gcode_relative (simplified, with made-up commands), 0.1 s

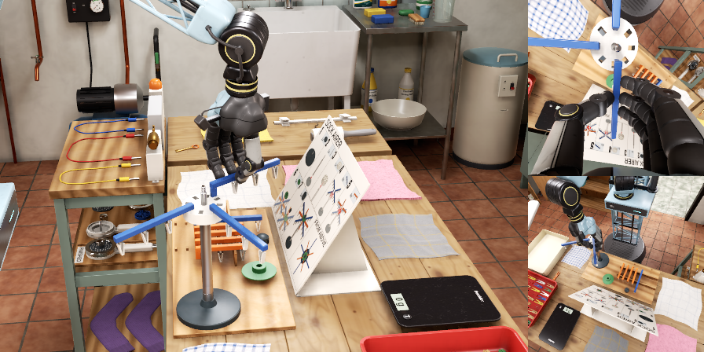R 645 28 1114, -5 16 -99, -49 86 16, 6, tips 0 -15 175, 30 15 178, 0 15 178, -30 15 178. Camera 499 -1281 1714, 14 90 -42, 99 -15 0

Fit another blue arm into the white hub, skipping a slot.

G91 G1 X2.5 Y0.8 Z-1.7 A0.0 B0.0 C0.0 S0.0
